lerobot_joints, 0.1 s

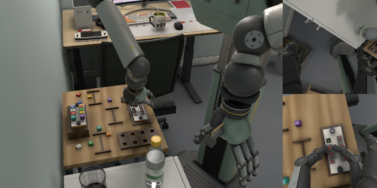R joints 84 13 -130 100 -76 3 32, 342 -202 875, -29 -41 -86, -82 57 0, 9, tips 0 -15 145, 23 82 143, 0 12 146, -23 83 143. L joints -50 133 38 114 -61 15 -120, 484 309 1095, 0 0 -100, 0 -100 0, 126, tips 0 76 145, 23 -74 147, 0 -74 147, -23 -74 147. Torso joints 871. Camera 935 525 1629, -53 -60 -60, -76 65 1
{"right_j1.pos": 83.9, "right_j2.pos": 12.6, "right_j3.pos": -129.9, "right_j4.pos": 99.6, "right_j5.pos": -75.9, "right_j6.pos": 3.2, "right_j7.pos": 31.7, "right_grip.pos": 7, "right_thumb_x.pos": 0.0, "right_thumb_y.pos": -14.6, "right_thumb_z.pos": 145.0, "right_index_x.pos": 23.0, "right_index_y.pos": 82.5, "right_index_z.pos": 142.6, "right_middle_x.pos": 0.0, "right_middle_y.pos": 12.2, "right_middle_z.pos": 146.4, "right_ring_x.pos": -23.0, "right_ring_y.pos": 82.6, "right_ring_z.pos": 142.7, "left_j1.pos": -50.4, "left_j2.pos": 133.3, "left_j3.pos": 38.3, "left_j4.pos": 114.3, "left_j5.pos": -60.8, "left_j6.pos": 15.4, "left_j7.pos": -120.4, "left_grip.pos": 100, "left_thumb_x.pos": 0.0, "left_thumb_y.pos": 75.7, "left_thumb_z.pos": 144.9, "left_index_x.pos": 23.0, "left_index_y.pos": -74.1, "left_index_z.pos": 146.5, "left_middle_x.pos": 0.0, "left_middle_y.pos": -74.1, "left_middle_z.pos": 146.5, "left_ring_x.pos": -23.0, "left_ring_y.pos": -74.1, "left_ring_z.pos": 146.5, "t1.pos": 870.8}

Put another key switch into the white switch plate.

{"right_j1.pos": 83.0, "right_j2.pos": 12.2, "right_j3.pos": -130.3, "right_j4.pos": 98.6, "right_j5.pos": -75.3, "right_j6.pos": 2.4, "right_j7.pos": 31.6, "right_grip.pos": 0, "right_thumb_x.pos": 0.0, "right_thumb_y.pos": -9.3, "right_thumb_z.pos": 143.2, "right_index_x.pos": 23.0, "right_index_y.pos": 83.2, "right_index_z.pos": 142.5, "right_middle_x.pos": 0.0, "right_middle_y.pos": 4.6, "right_middle_z.pos": 143.5, "right_ring_x.pos": -23.0, "right_ring_y.pos": 82.7, "right_ring_z.pos": 142.6, "left_j1.pos": -50.4, "left_j2.pos": 133.3, "left_j3.pos": 38.3, "left_j4.pos": 114.3, "left_j5.pos": -60.8, "left_j6.pos": 15.5, "left_j7.pos": -120.4, "left_grip.pos": 100, "left_thumb_x.pos": 0.0, "left_thumb_y.pos": 75.7, "left_thumb_z.pos": 144.9, "left_index_x.pos": 23.0, "left_index_y.pos": -74.1, "left_index_z.pos": 146.5, "left_middle_x.pos": 0.0, "left_middle_y.pos": -74.1, "left_middle_z.pos": 146.5, "left_ring_x.pos": -23.0, "left_ring_y.pos": -74.1, "left_ring_z.pos": 146.5, "t1.pos": 870.8}
